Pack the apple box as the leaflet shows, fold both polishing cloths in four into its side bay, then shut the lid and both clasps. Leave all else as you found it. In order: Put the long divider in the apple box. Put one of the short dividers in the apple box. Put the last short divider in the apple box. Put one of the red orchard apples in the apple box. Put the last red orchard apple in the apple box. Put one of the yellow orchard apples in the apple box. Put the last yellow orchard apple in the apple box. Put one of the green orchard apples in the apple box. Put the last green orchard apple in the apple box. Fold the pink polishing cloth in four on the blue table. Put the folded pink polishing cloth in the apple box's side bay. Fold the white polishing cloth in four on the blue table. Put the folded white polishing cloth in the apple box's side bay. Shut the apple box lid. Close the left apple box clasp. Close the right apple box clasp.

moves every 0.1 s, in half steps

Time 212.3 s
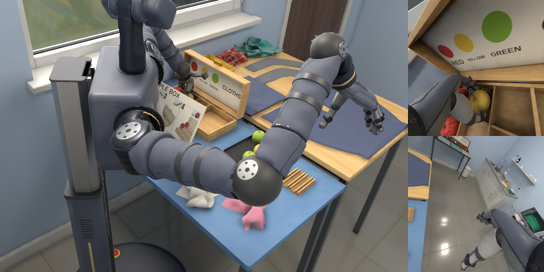C537 R596629448500600500600500509096t515488623i521606624m504606625r487607622l472604602e534622388 L500750668500600500483500401049t515486624i524422625m506422626r490457556l478458551e449637631

Lt500502500i500498500m500498500
Lt500503500i500497500m500497500
hold
hold
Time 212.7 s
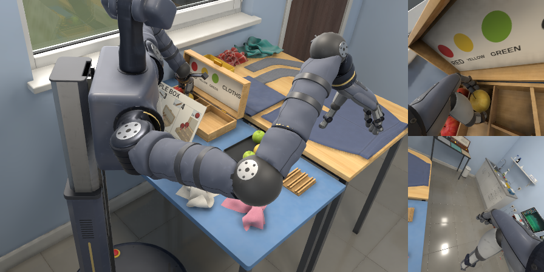C537 R596629448500600500600500509096t515488623i521606624m504606625r487607622l472604602e534622388 L500750668500600500483500401055t515489624i524419625m506419626r490457556l478458551e449637631

Li500499500m500499500r500501502l500501501
Ll500500503
hold
Lr500500502l500500503
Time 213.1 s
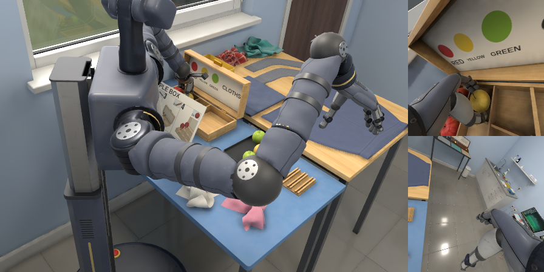C537 R596629448500600500600500509096t515488623i521606624m504606625r487607622l472604602e534622388 L500750668500600500483500401056t515489624i524418625m506418626r490458558l478458554e449637631

Lt500499500l501502503
Lr500500502l501502503
Lr500500502
L500494500
